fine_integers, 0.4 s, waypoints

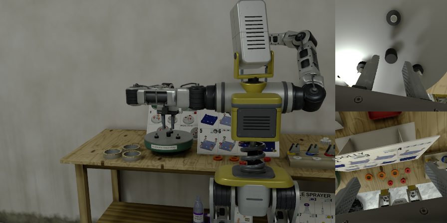R 478 -42 382, 1 0 -100, 0 -100 0, 110. L 399 410 141, -1 0 -100, -22 -98 0, 40. Base. Camera -1278 116 594, 96 17 -21, 17 -99 -3
47837,-4180,38190,-31401,-6,-125,11000,39938,41049,14122,31229,-3404,-87,4004,0,0,0

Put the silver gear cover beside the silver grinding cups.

47815,-4188,38203,-31403,-8,-115,11000,39996,40957,10109,31259,-3389,-70,4101,2,-1,0
